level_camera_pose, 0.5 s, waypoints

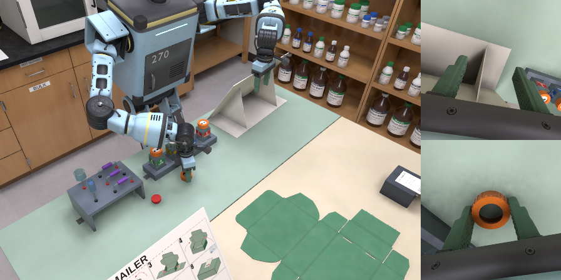R -79 1028 978, 0 100 0, 30 0 -95, 47. L 227 783 1262, 0 100 0, -62 0 -78, 62. Base. Camera 1044, 1 65 76, 100 -2 0
R480757494500600500530500405047 L557696566500600500438500422062 B500500500

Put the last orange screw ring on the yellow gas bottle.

R480751495500600500535500406036
